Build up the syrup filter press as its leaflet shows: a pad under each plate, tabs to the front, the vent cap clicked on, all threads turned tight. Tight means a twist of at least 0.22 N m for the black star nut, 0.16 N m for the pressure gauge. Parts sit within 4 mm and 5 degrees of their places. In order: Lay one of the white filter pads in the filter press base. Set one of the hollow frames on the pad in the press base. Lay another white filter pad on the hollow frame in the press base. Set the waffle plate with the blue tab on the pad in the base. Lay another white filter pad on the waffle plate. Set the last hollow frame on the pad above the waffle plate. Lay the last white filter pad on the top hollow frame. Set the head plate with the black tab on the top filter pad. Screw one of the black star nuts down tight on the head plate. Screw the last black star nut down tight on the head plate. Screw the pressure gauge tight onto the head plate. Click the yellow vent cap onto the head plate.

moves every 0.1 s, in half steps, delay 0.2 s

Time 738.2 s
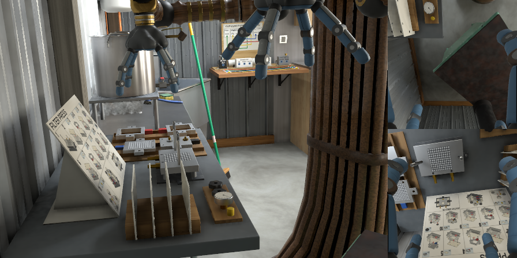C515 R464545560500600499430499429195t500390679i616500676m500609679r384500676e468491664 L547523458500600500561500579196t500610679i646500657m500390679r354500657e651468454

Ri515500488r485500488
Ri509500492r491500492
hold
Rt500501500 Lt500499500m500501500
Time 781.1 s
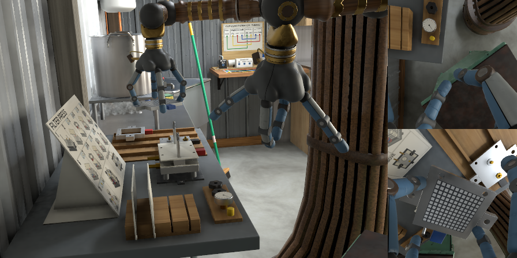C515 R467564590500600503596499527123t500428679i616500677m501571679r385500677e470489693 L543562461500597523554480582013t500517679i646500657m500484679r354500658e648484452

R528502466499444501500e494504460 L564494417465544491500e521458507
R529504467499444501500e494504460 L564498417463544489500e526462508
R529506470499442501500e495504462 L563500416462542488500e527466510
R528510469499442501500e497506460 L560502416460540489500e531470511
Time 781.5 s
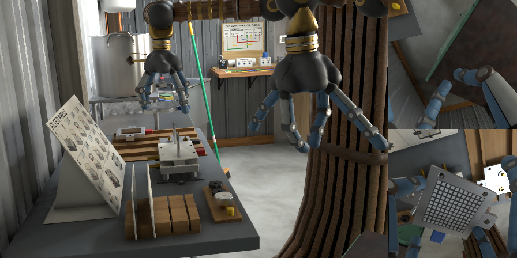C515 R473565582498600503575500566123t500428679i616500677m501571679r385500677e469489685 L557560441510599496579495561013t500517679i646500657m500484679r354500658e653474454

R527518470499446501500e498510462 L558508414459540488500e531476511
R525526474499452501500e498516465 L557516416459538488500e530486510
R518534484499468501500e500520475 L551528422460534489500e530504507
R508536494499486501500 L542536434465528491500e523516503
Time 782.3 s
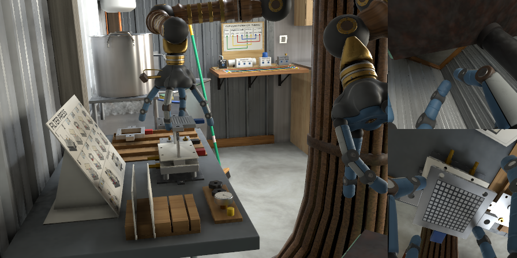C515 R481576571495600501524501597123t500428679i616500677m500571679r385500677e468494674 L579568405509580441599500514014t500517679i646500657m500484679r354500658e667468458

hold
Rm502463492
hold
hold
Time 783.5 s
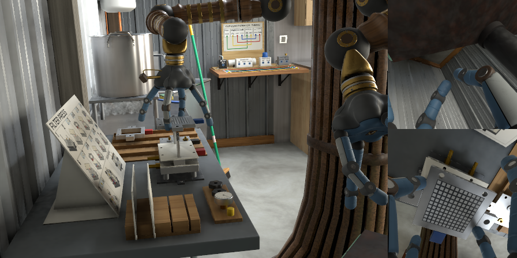C515 R481576572495600500524501597123t500428679i616500677m500571679r385500677e468494675 L579572405508579439599500513014t500517679i646500657m500484679r354500658e667470457

R503506503
R501506504
R501506504
R503506503
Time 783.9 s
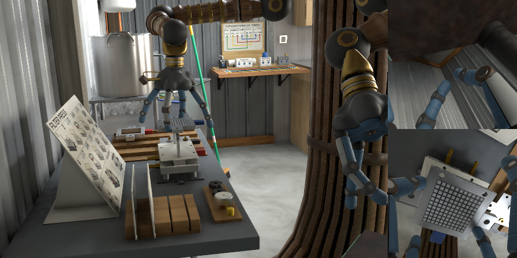C515 R481578572495600501525500597123t500428679i616500677m500571679r385500677e468495674 L579572405508579440599500513014t500517679i646500657m500484679r354500658e667470457

R503506503
R503506503
R500506503
R500506503
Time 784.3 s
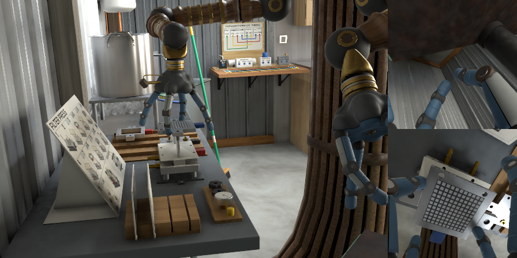C515 R481580572495600501525500597123t500428679i616500677m500571679r385500677e468496674 L579572405508579439599500513014t500517679i646500657m500484679r354500658e667470457

R501506504
R501506504
R501506504
R501506501
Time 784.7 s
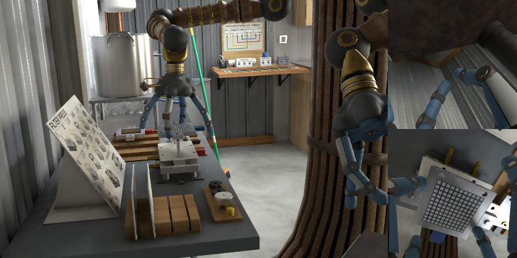C515 R481583572496600501524500597123t500428679i616500677m500571679r385500677e469498674 L579572405508579440599500513014t500517679i646500657m500484679r354500658e667470457

R501506501
R501506504
R501506504
hold
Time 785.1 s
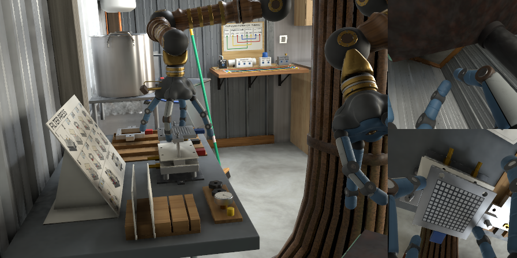C515 R481585572495600501524500597123t500428679i616500677m500571679r385500677e469499674 L579572405508579440599500513014t500517679i646500657m500484679r354500658e667470457

R501498501
hold
hold
R501514504
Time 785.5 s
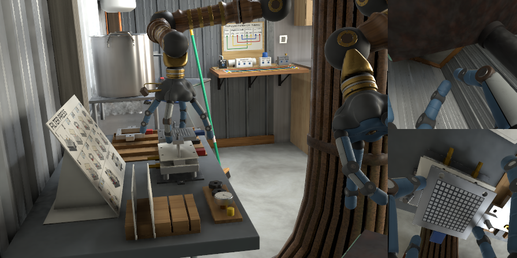C515 R481587572496600501525500597123t500428679i616500677m500571679r385500677e469500674 L579572405508579439599500513014t500517679i646500657m500484679r354500658e667470457

R501532504
R501540504e503522494
R500538503497498500500e503518494
R500526503
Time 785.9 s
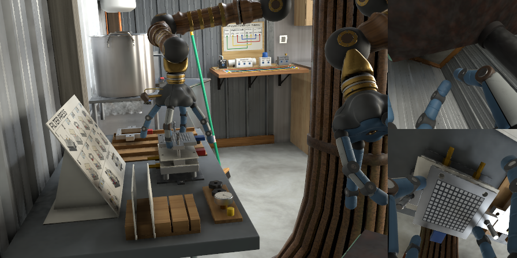C515 R481592572496600501525500597123t500428679i616500677m500571679r385500677e469503674 L579572405508579440599500513014t500517679i646500657m500484679r354500658e667470457

R501516504t500520497m500472496
R501506504t500507499m500490499
Rt500499500m500501500
Rt500499500m500502500
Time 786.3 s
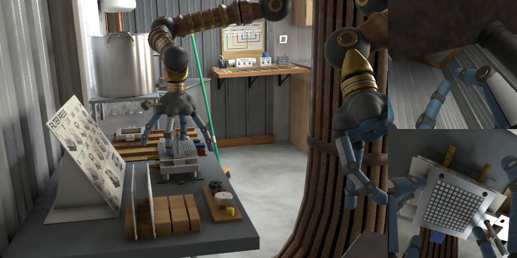C515 R481598572496600501524500597123t500427679i616500677m500570679r385500677e470506674 L579572405508579439599500513014t500517679i646500657m500484679r354500658e667470457

Rt500499500m500503500
Rt500498500m500503500
Rt500493501i506500497m500508501r494500497
Rt500487500i516500492m500516500r484500491
Rt500483499i517500491m500518500r483500491
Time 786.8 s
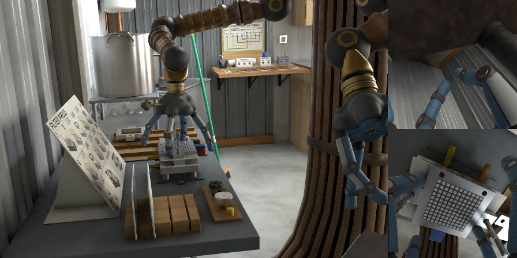C515 R481598572496600501524500597127t500424679i616500677m500571678r385500677e470506673 L579572405508579439599500513014t500517679i646500657m500484679r354500658e667470457

Rt500489499i516500490m499517500r483500490
Rt500497500i515500489m499512500r486500490
Rt500503500i513500490r488500490
R501500504t500505500m500504500r491500493
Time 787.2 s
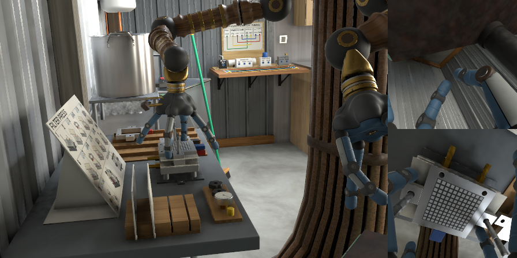C515 R481598572496600501524500597158t500408679i632500668m500586679r367500668e470506673 L579572405508579440599500513014t500517679i646500657m500484679r354500658e667470457

R501498504t500505500m500501500
R501496504t500504500i502500498m500499500
Rt500503500m500497500
R501496501m500494500
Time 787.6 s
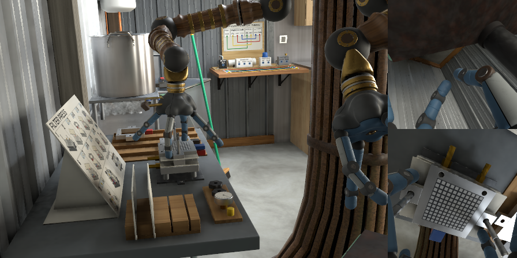C515 R481598572496600501524500597160t500412679i645500659m500592679r354500658e470506673 L579572405508579439599500513014t500517679i646500657m500484679r354500658e667470457

Rm500494500
Rr500500499
hold
Rr499500499
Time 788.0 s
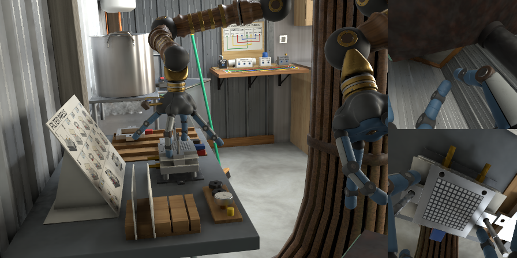C515 R481597572496600500524501597152t500415679i646500658m500587679r354500658e470506674 L579572405508579439599500513014t500517679i646500657m500484679r354500658e667470457

R500496503r495500496 L499496507
R500476503r495500496 L487486516
R501450504r497500497 L471474527
R501422504 L450474546
